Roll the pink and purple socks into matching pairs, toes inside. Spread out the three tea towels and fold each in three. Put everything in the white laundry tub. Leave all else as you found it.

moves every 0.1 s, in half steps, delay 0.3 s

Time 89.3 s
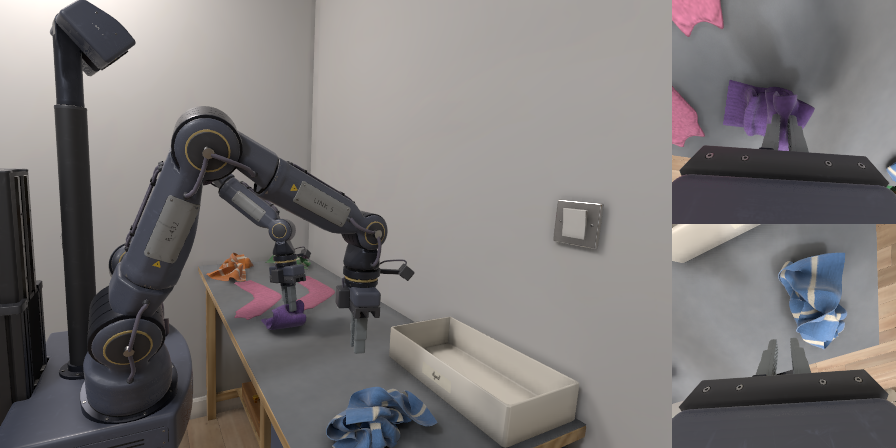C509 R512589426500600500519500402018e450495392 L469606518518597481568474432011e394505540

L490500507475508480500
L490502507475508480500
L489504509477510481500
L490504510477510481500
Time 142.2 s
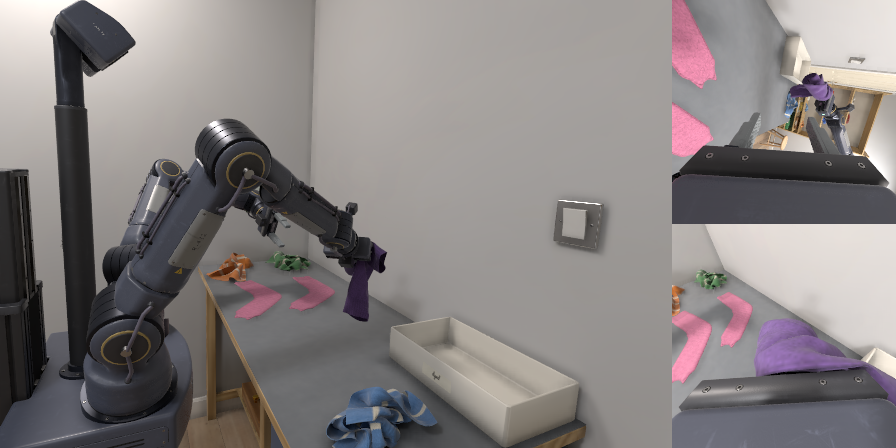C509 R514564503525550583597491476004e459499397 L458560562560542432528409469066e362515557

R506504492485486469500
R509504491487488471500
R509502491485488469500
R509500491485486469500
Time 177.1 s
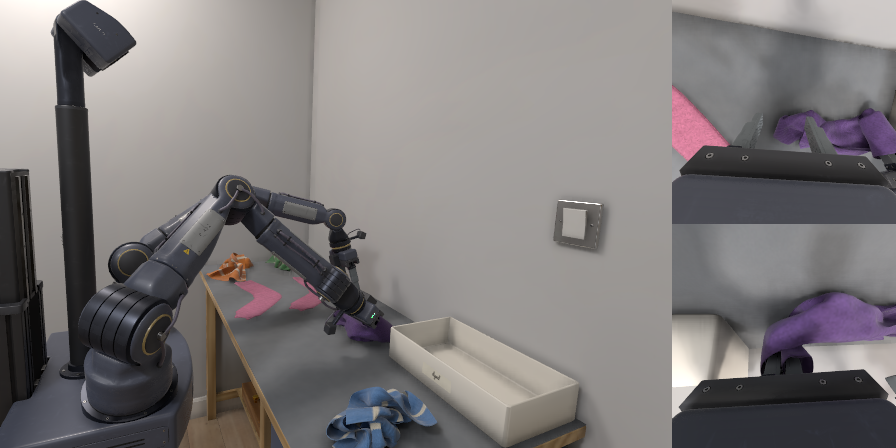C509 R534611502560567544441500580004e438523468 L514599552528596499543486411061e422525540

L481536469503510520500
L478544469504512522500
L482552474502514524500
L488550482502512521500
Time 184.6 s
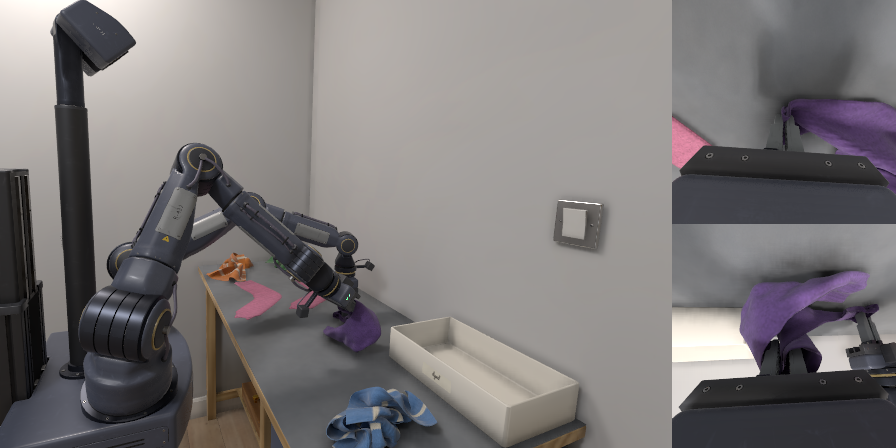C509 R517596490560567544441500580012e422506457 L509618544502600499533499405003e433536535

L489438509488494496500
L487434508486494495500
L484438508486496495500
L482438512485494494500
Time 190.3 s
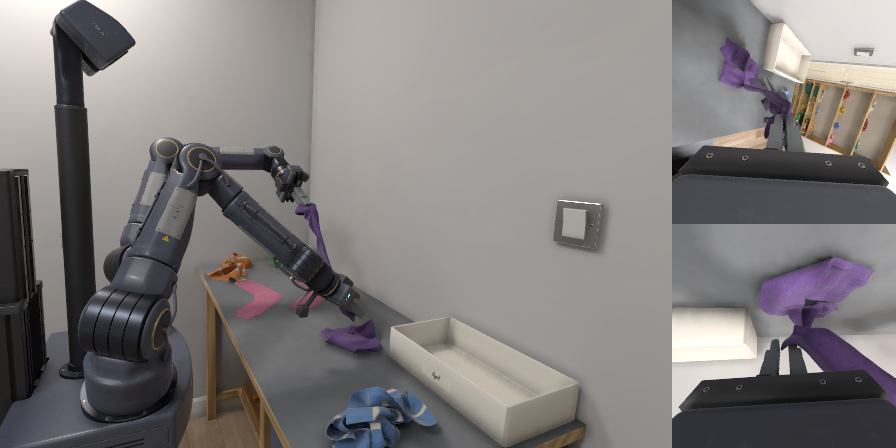C509 R517596490560567544441500580012e423506457 L478531530554558439538418456003e373499539

hold
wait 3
R500490497503502502540 L495512494502500501500
R502478497506506502540 L489528492503502502500
R504464498509510504540 L481548489506504505500
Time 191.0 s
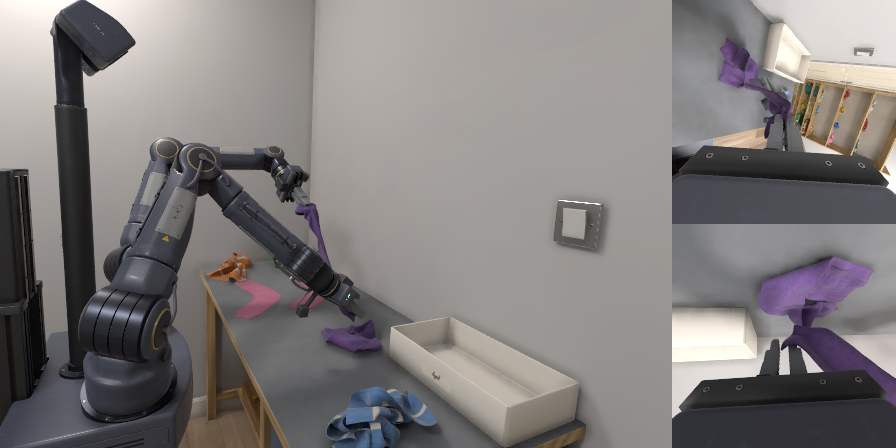C509 R517596490560567544441500580012e423506457 L478531530554558439538418456003e373499539

R503452500513512507540 L475566487508506506500
R504442498516514509540e522454422 L473580483511506508500
R504438498517516510531e513462431 L471588482513506509500
R506434499519516508500e488478462 L468590482511508508500
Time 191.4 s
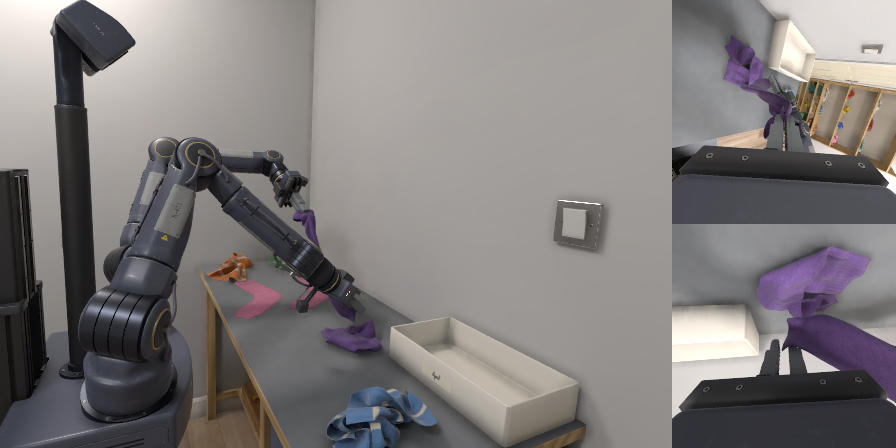C509 R518590490560566545445494583017e424500448 L475540528551561440539421453003e371498538

R504436501517516510500e465494497 L467590484511508508500
R506438499517516510500e457504518 L466588485513506509500
R506438499517516510500e458508521 L469588485513506509500
R506436499516516509500 L470588483511508508500
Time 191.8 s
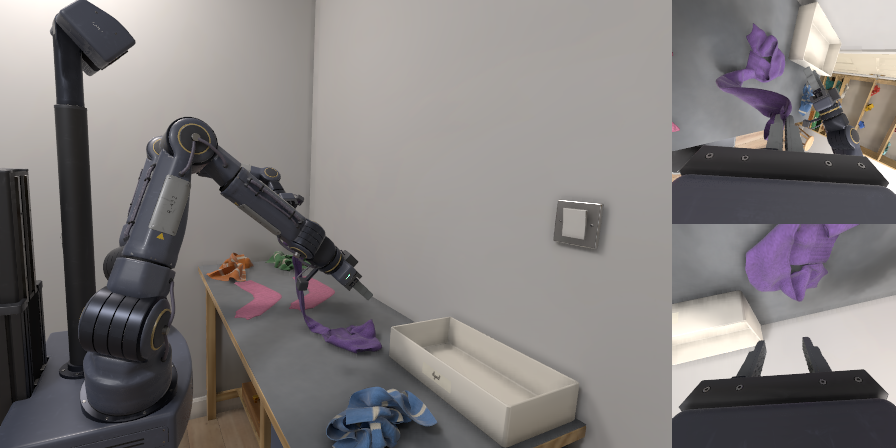C509 R519577490561564546456480587055e422494440 L469559525544569442541428445003e370498538

R506436499516518509500 L468588482511508508500
R504442498517516507500 L469580485511506508500
R504448498517514507500 L473574486511506508500
R504460498513510507500 L481554489508504506500
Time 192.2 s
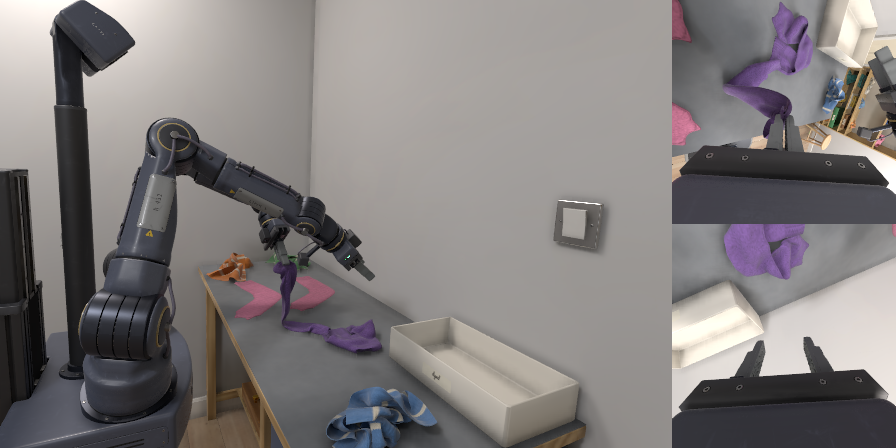C509 R521563490562563546469466589055e413496444 L462579522536576446542435436003e372500540

R503474500506506505500 L486536492505502504500
R501486498503504502500 L492516497
L497504498
hold
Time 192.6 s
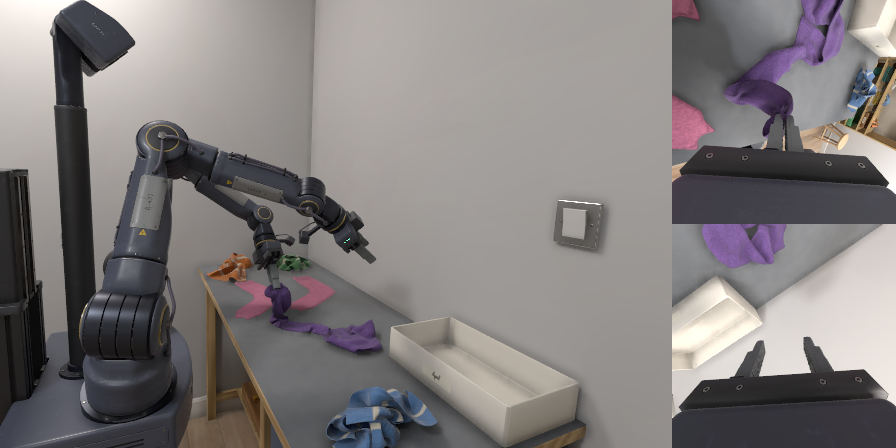C509 R521553490563562547479456587055e411497445 L457594520530581450543442431003e375502542

hold
hold
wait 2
R498498496
hold
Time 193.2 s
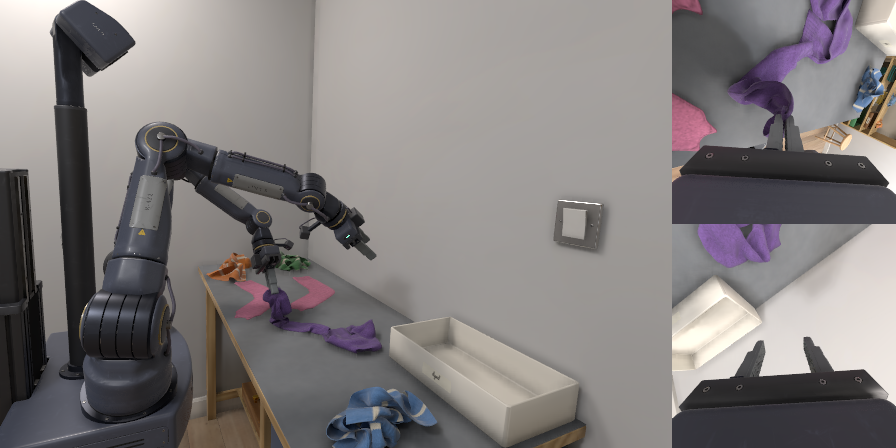C509 R522553490563562547480455587055e410497446 L457595519530582451543442431003e375502542

R500498497
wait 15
R499502494497496498500
R497510493491492499500
R497516490488488499500
R498522489484482498500
R496528485478476496500
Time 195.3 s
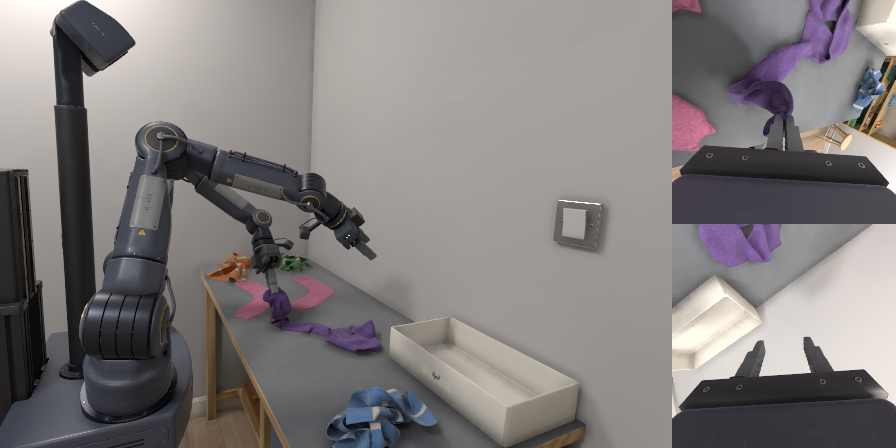C509 R522553490563562547478457587055e411497445 L457595519530582451543442431003e375502542

R495532484474472496500
R491536481471466496500
R489538477468460497500
R487540473466454495500
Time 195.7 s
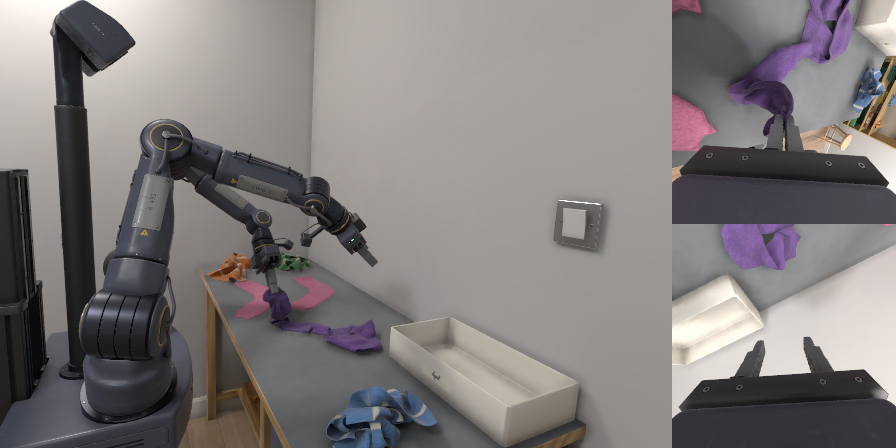C509 R521559488557568546464470588055e415496443 L457595519530582451543442431003e375502542

R484540471466448495500
R481540469467444494500
R480538466467438491500
R477534464467432491500
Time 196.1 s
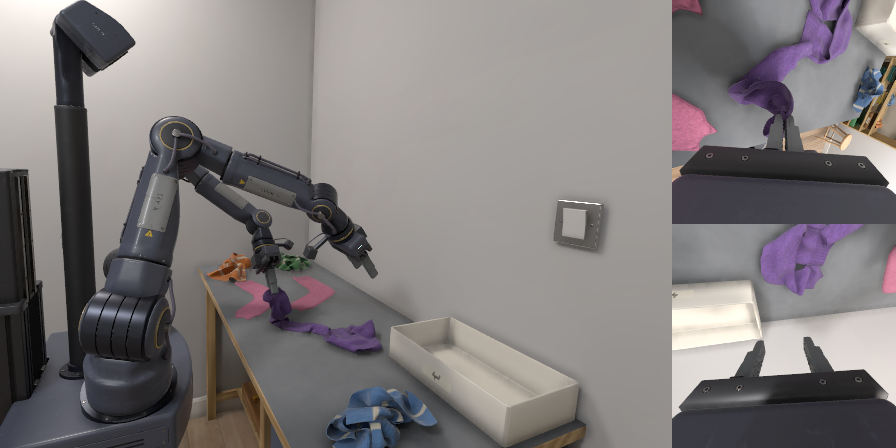C509 R519568483545577545436493577055e422494438 L457595519530582451543442431003e375502542

R475530462470430491500e540490458
R475526460473424490500e540490452
R474522457475422490500
R476518455479420488500
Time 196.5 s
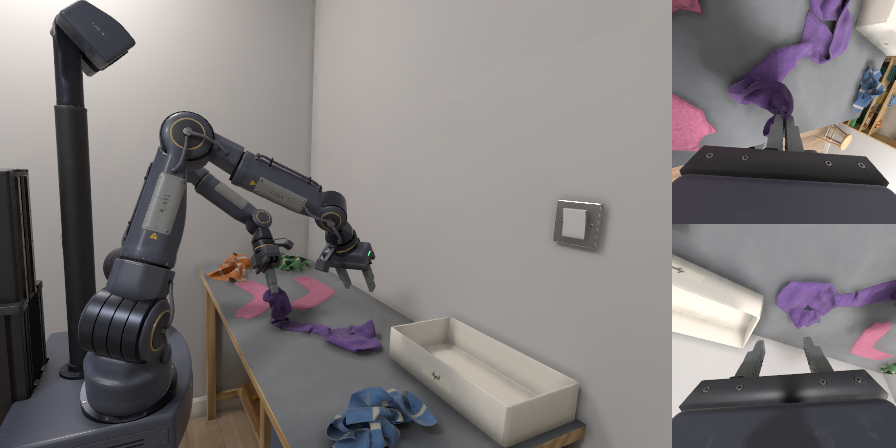C509 R514576476529586542408513537055e430492430 L457595519530582451543442431003e375502542

R475512452482418487500
R476508451482420487500
R477504449483418485500e520498452
R480502449488420486500e517498448
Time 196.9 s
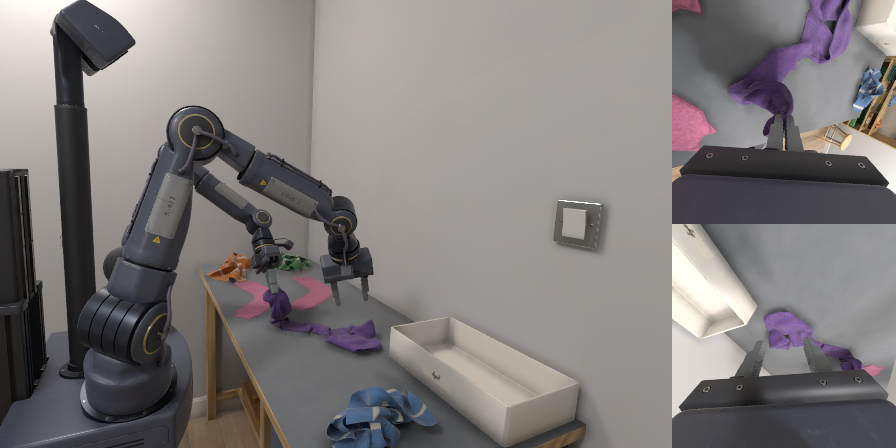C509 R509581467513591539405523477055e436491420 L457595519530582451543442431003e375502542

R481498447491422486500e515500452
R483496448492426487500e510500458
R486494451492428487500e505500462
R488492452492434487500e503500465
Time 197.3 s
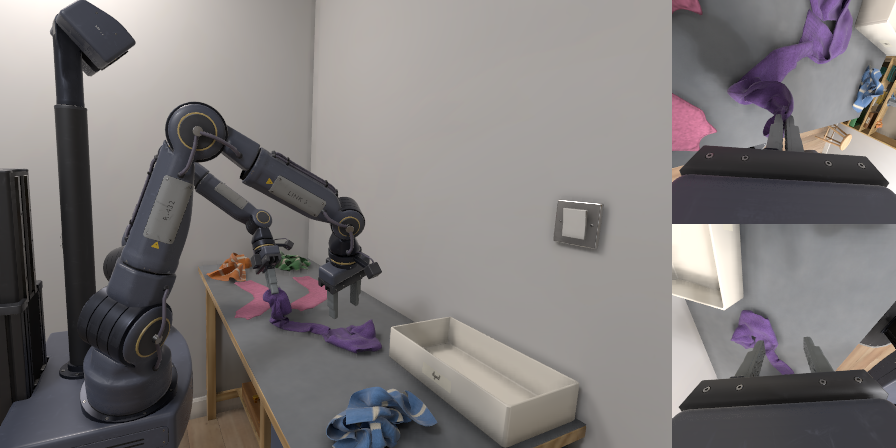C509 R505582456501595533439526426055e440490409 L457595519530582451543442431003e375502542

R490490453493438490500e502500467
R491490454494442491500e501500468 L498498499
R493490458494448491500e499502474
R494492464494454491500e496500478
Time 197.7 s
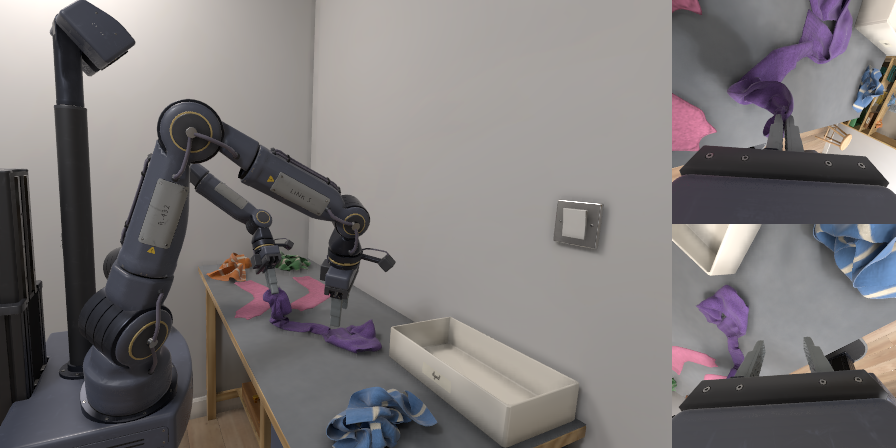C509 R502581445495597526487525404055e440490401 L457595519530582451543442431003e375502542

R493492468495460494500e497500480
R496492472496468495500
R496492478498476496500
R497494483498482496500
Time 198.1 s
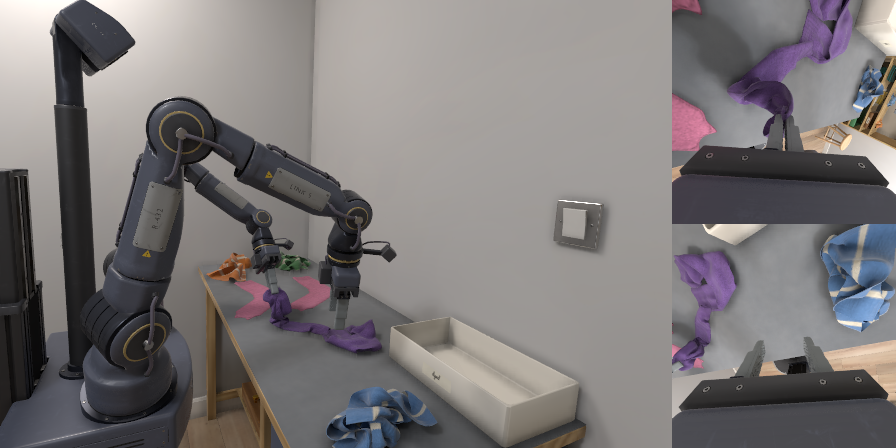C509 R501579437493598519526520406055e439490395 L457595519530582451543442431003e375502542

R498496489498488499500
R497498493
hold
hold
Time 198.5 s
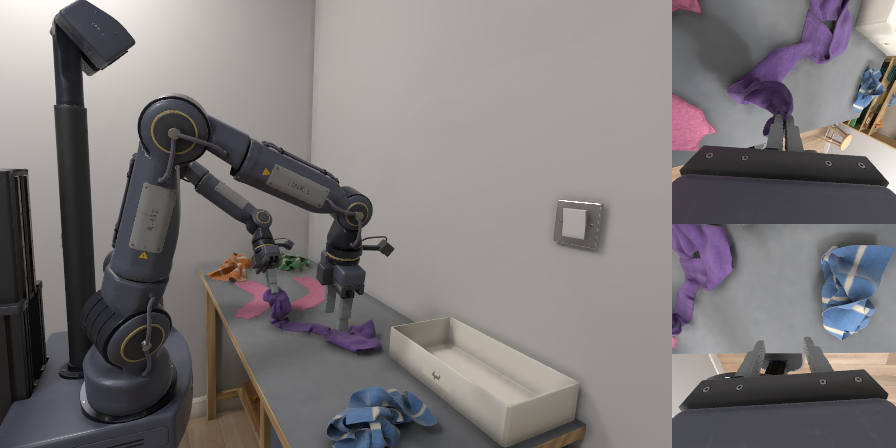C509 R500578432493598516542518411055e439490393 L457595519530582451543442431003e375502542

hold
hold
hold
R499498502
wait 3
L503484500
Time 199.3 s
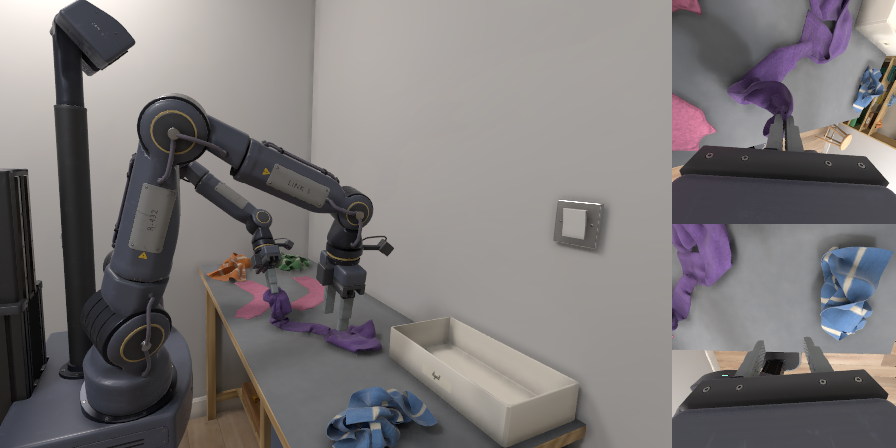C509 R500577432492598516543518412055e439490393 L457595519530582451543442431003e375502542

L509466501498502499500
L513444502
L519426501497502498500
L522412496495502496500
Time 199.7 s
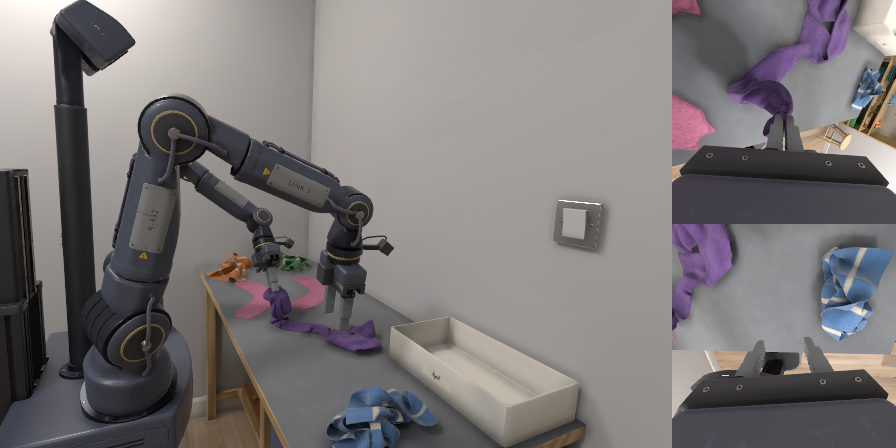C509 R500577432492598516543518412055e439490393 L458592519530581450542442431003e375501542

L523410492494502495500
L524410488494502495500
L522410484495502496500
L520410480495502496500
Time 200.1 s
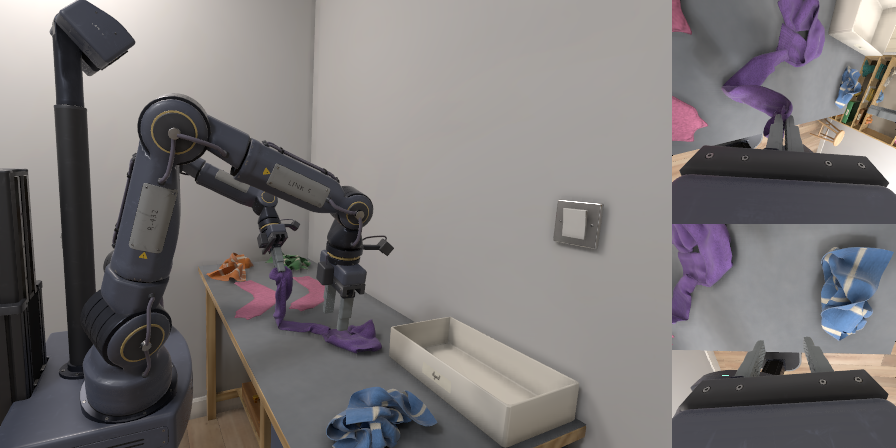C509 R500577432492598516543518412055e439490393 L463574519531579447540438432003e372498538

L516412477494504495500
L514416473494504495500
L512418469494502495500
L511420464494502495500
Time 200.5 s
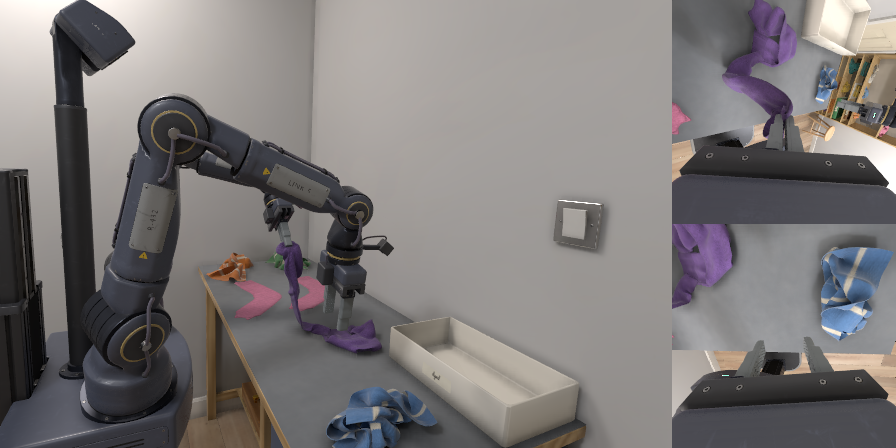C509 R500577432492598516543518412055e439490393 L467554515532576443537435434003e372497535

L512420459494504495500
L514420451492504497500
L513424445492502497500
L512426439494502495500e517502500
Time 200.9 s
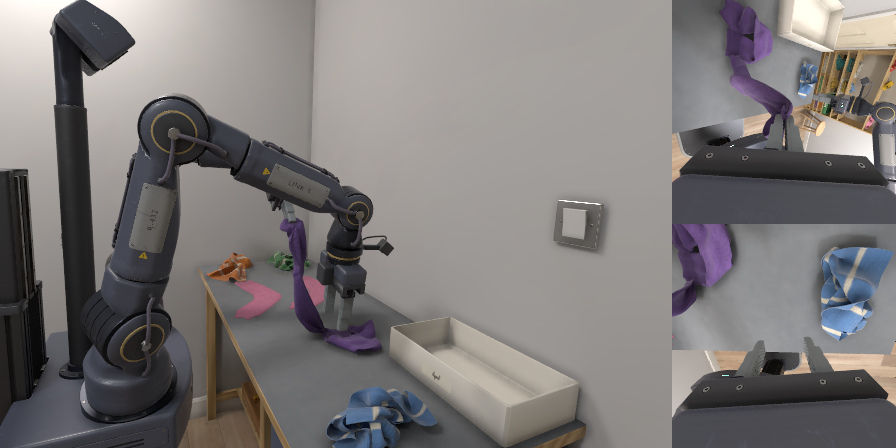C509 R500577432492598516543518412055e439490393 L470537508533572439534431436003e373496533

L511426437494504495500
L508434437494502495500
L506442437494502495500
L504454451495502496500
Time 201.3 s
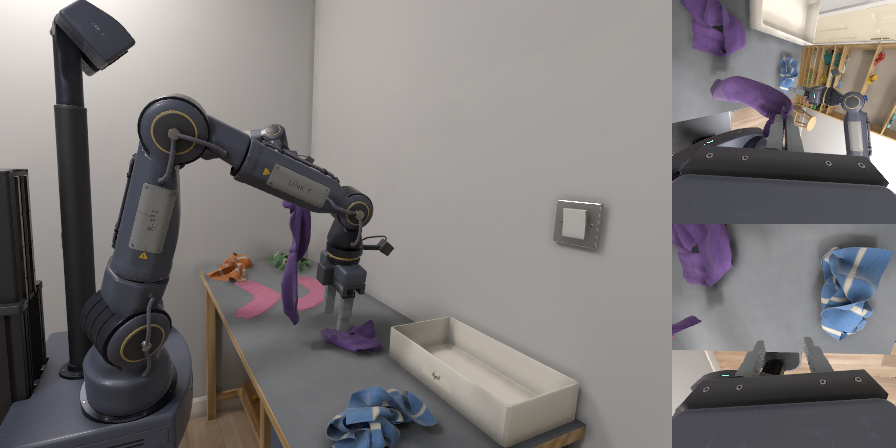C509 R500577432492598516543518412055e439490393 L474519493533568434531426439003e377496532

L502470467497502498500
L500484483
hold
hold
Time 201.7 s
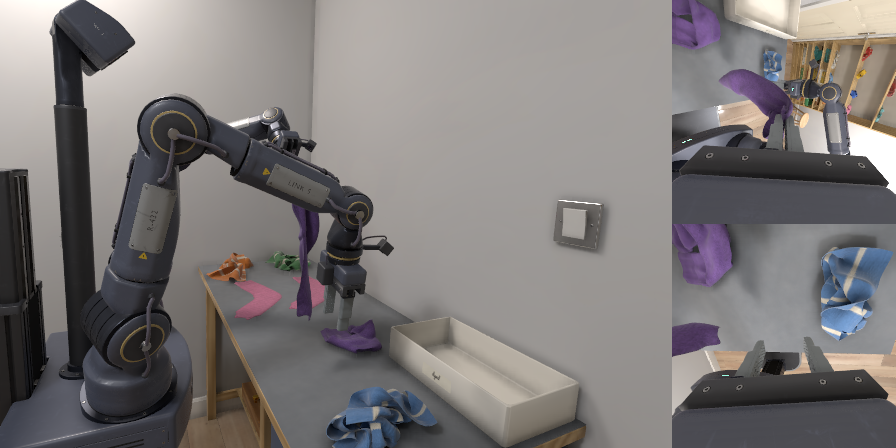C509 R500577432492598516543518412055e439490393 L475510484534565432529424441003e380495531

hold
hold
hold
hold
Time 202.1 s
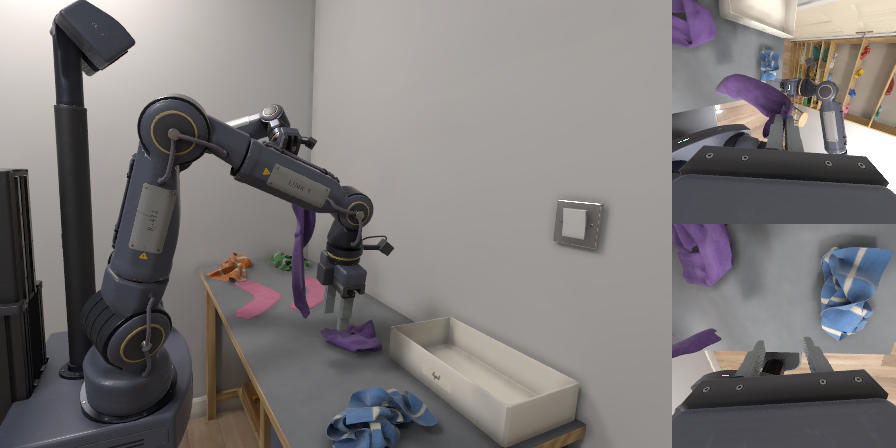C509 R500577432492598516543518412055e439490393 L475510484534565432528424441003e380495531

hold
hold
hold
hold
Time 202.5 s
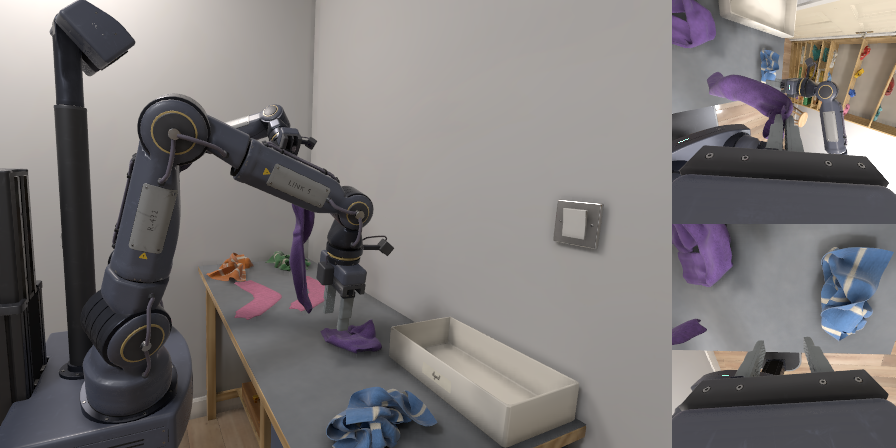C509 R500577432492598516543518412055e439490393 L475510484534565432528424441003e380495531

hold
hold
hold
hold
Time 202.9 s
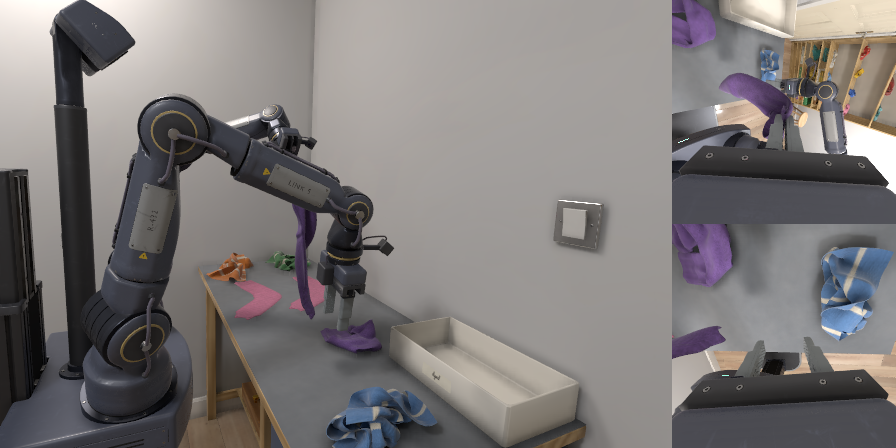C509 R500577432492598516543518412055e439490393 L475510484534565432528424441003e380495531

hold
hold
hold
hold
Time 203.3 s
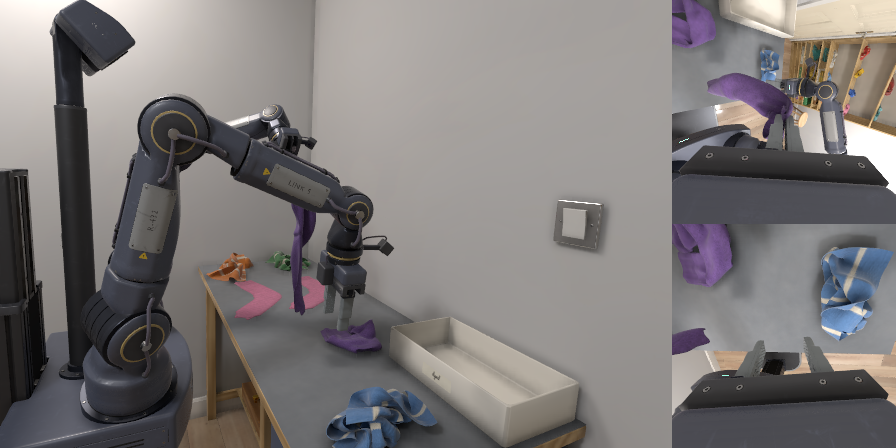C509 R500577432492598516543518412055e439490393 L475510484534565432528424441003e380495531

hold
hold
hold
hold
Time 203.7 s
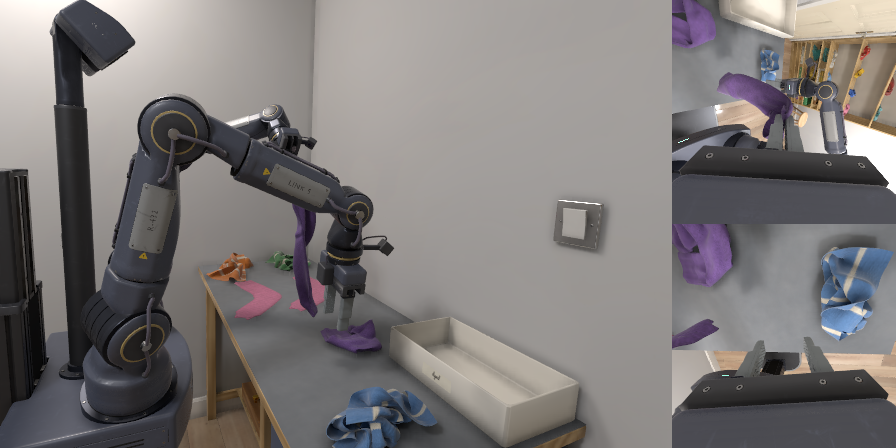C509 R500577432492598516543518412055e439490393 L475510484534565432528424441003e380495531

hold
hold
hold
hold
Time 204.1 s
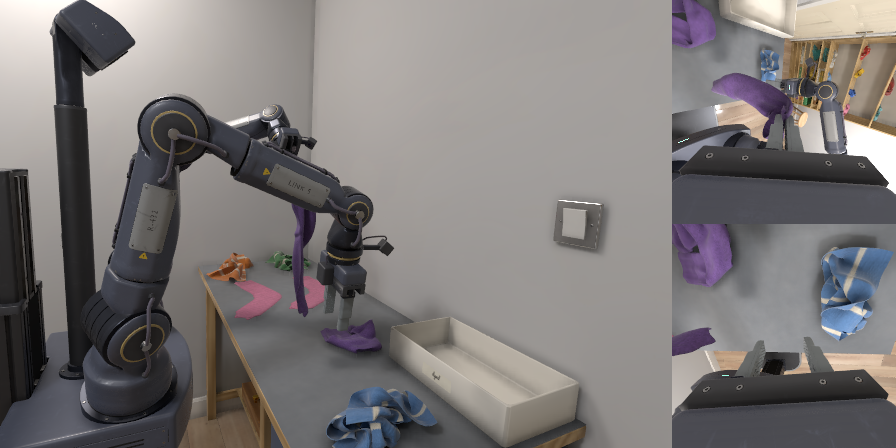C509 R500577432492598516543518412055e439490393 L475510484534565432528424441003e380495531

hold
hold
hold
hold
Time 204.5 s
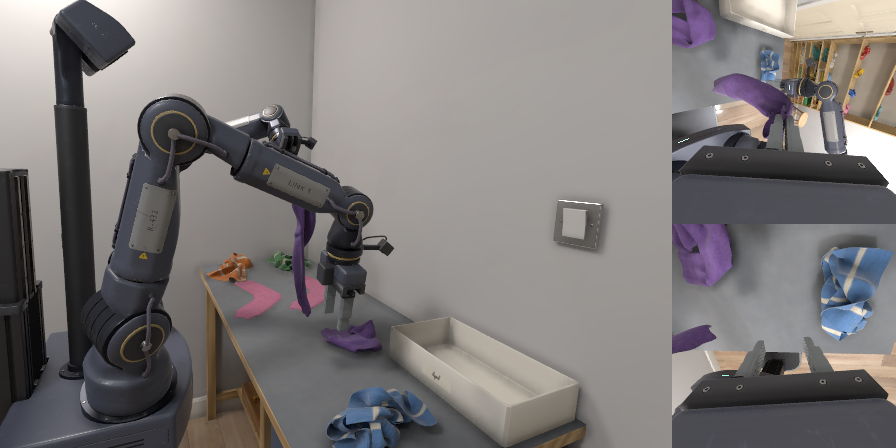C509 R500577432492598516543518412055e439490393 L475510484534565432528424441003e380495531

hold
hold
hold
hold
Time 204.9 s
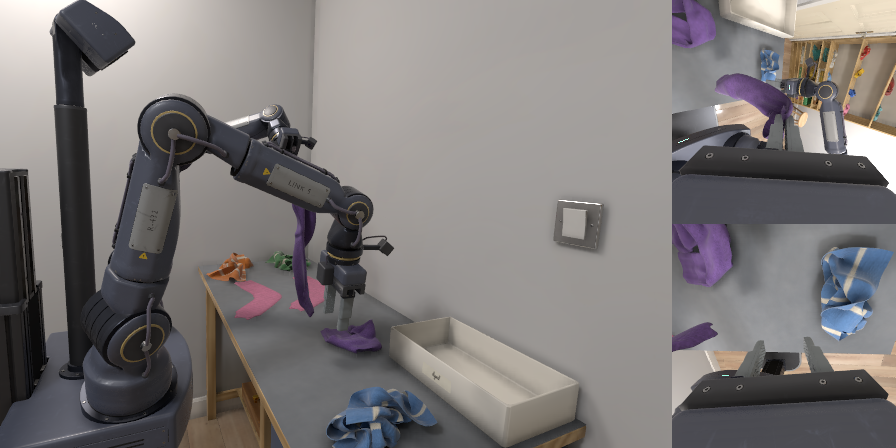C509 R500577432492598516543518412055e439490393 L475510484534565432528424441003e380495531

hold
hold
hold
hold
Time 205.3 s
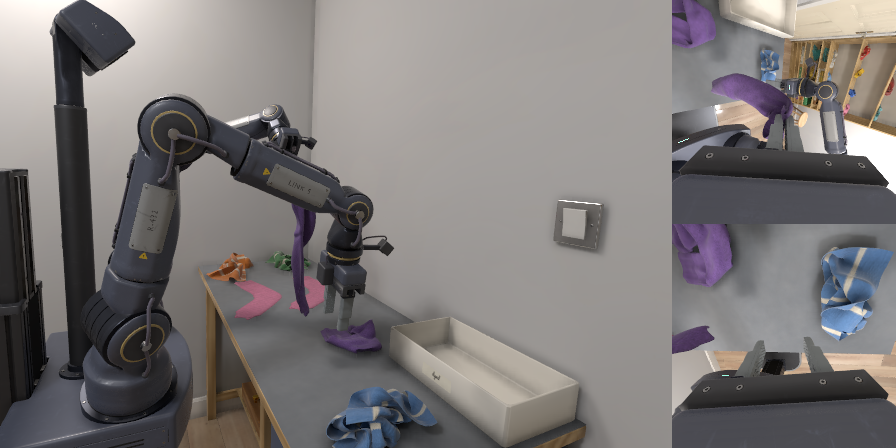C509 R500577432492598516543518412055e439490393 L475510484534565432528424441003e380495531

hold
hold
hold
hold
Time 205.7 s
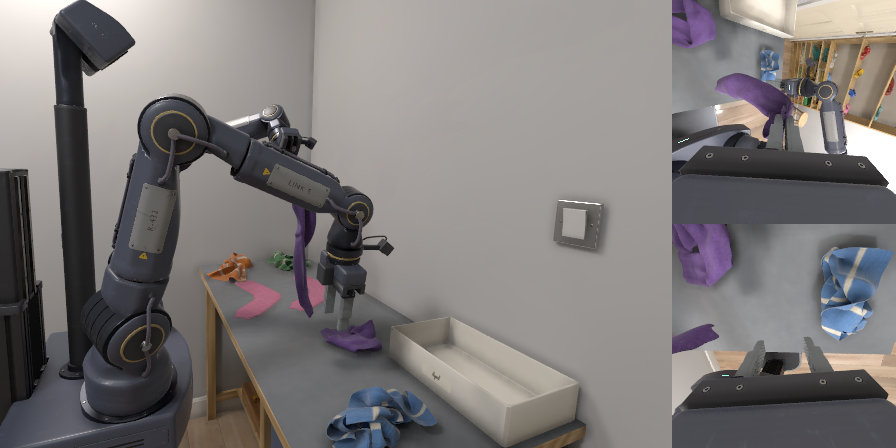C509 R500577432492598516543518412055e439490393 L475510484534565432528424441003e380495531

hold
hold
hold
hold
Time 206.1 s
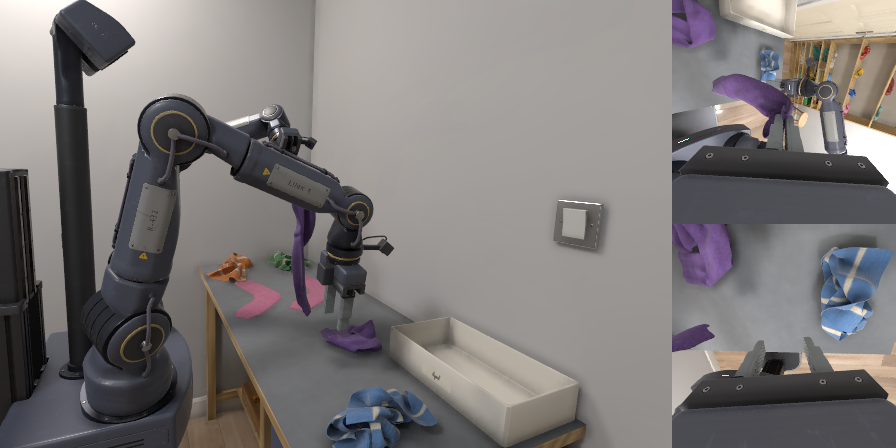C509 R500577432492598516543518412055e439490393 L475510484534565432528424441003e380495531

hold
hold
hold
hold
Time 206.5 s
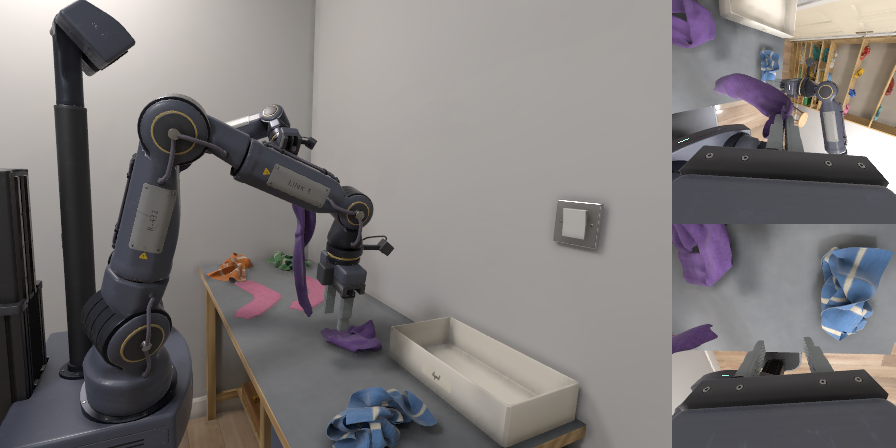C509 R500577432492598516543518412055e439490393 L475510484534565432528424441003e380495531

hold
hold
hold
hold
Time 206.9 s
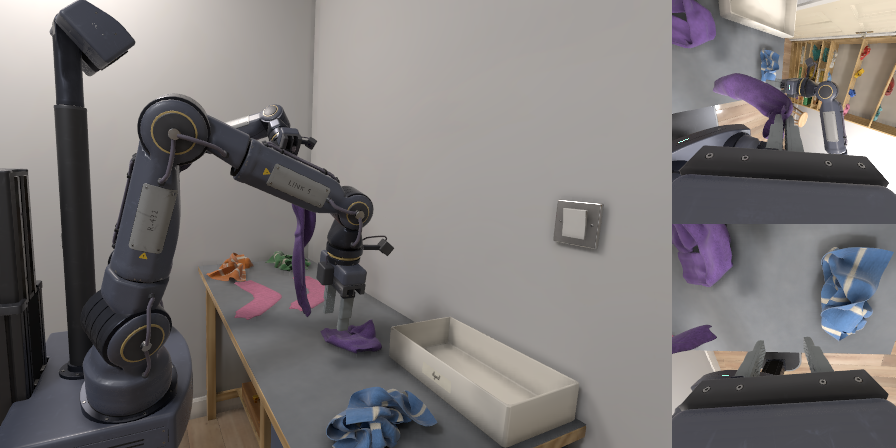C509 R500577432492598516543518412055e439490393 L475510484534565432528424441003e380495531

hold
hold
hold
hold
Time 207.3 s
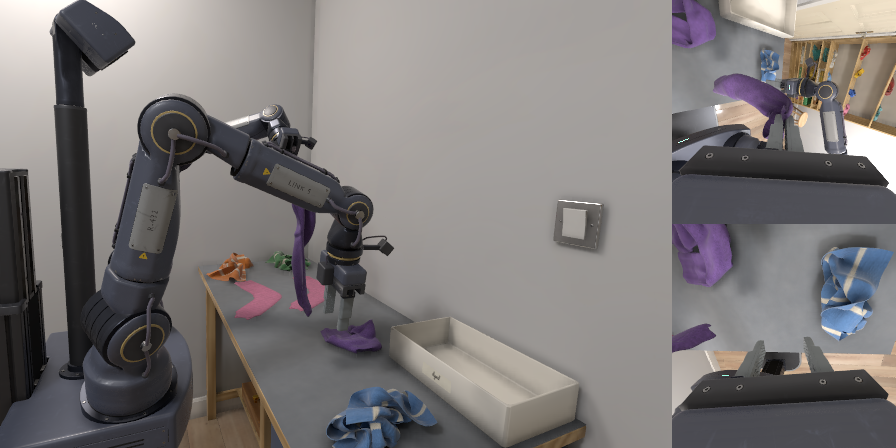C509 R500577432492598516543518412055e439490393 L475510484534565432528424441003e380495531

hold
hold
hold
hold
hold
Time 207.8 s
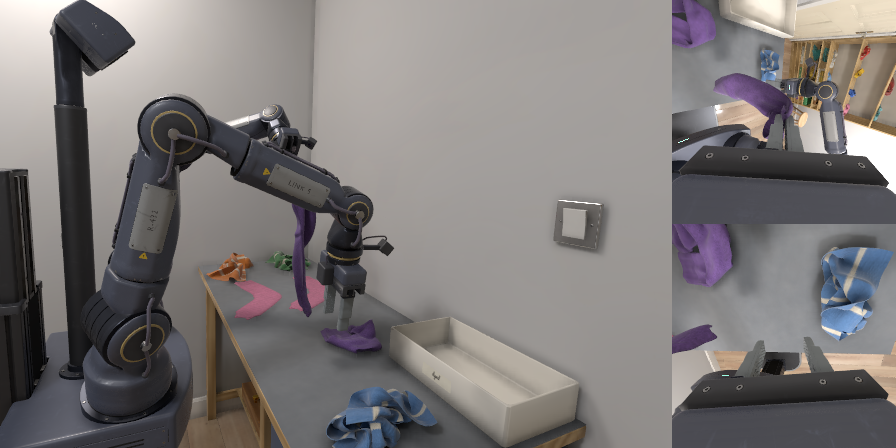C509 R500577432492598516543518412055e439490393 L475510484534565432528424441003e380495531

hold
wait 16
R501498491 L502500484
R507496480 L505500466
R513494468503500500500 L510500445498500499500
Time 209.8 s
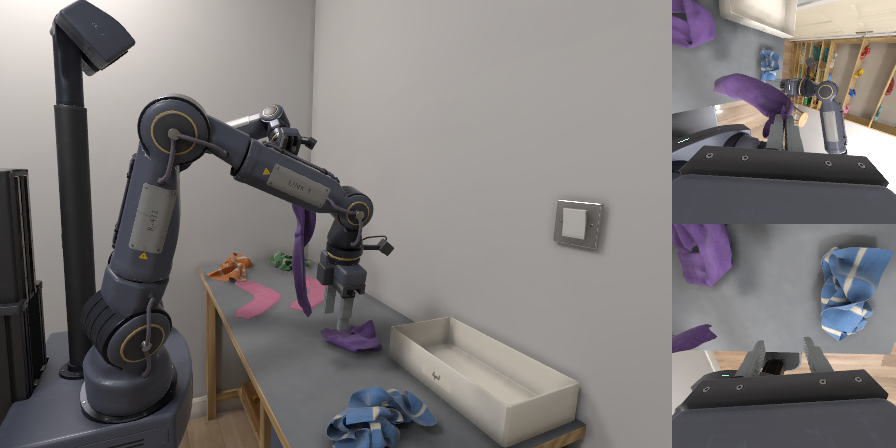C509 R500577432492598516543518412055e439490393 L475510484534565432528424441003e380495531

R518494458504500501500 L513502431
R520494455503500502500 L515506425
R520492455503498502500 L515508425
R516494460504498501500 L512512435
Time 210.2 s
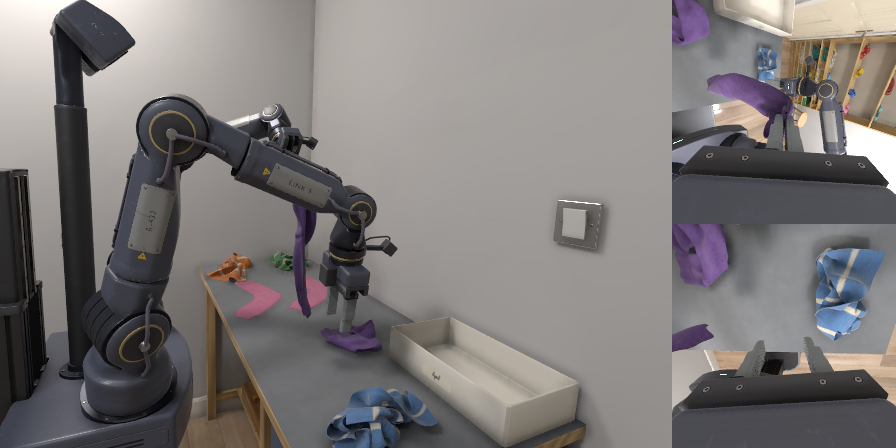C509 R503577427492598517543519412055e439490392 L477510475534565432528424442003e384495529

R515494466504500501500 L509516443497500500500
R513494472503500502500 L506518455
R507496480503500502500 L505518469
R503496490504500501500 L500524483
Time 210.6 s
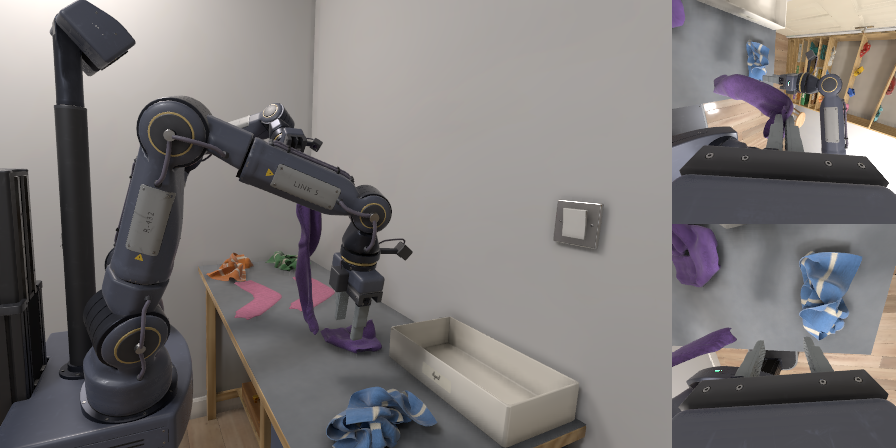C509 R507576418490597520544522413055e441491391 L480513460534565432528424442003e390495526

R501498496 L497532493
R498498499 L497544500
L496558505
L495562506
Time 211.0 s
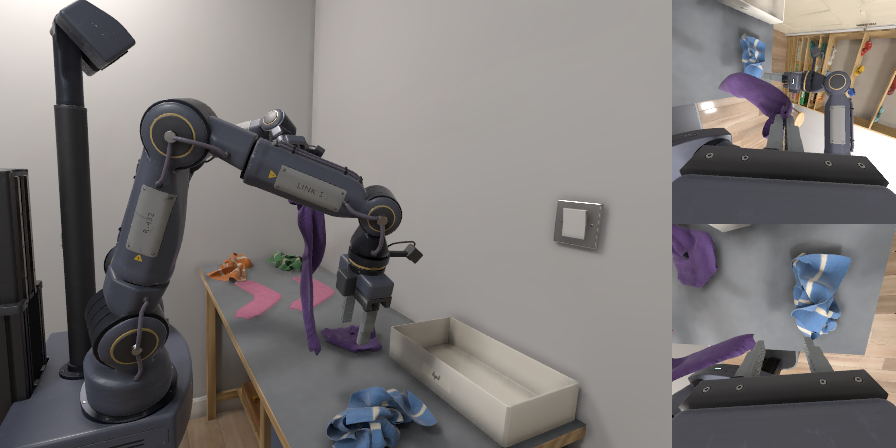C509 R509575414489597523544525414055e442492391 L481518453534564431529423443003e391495525

L494560508
L495554516
L498548526
L503544537
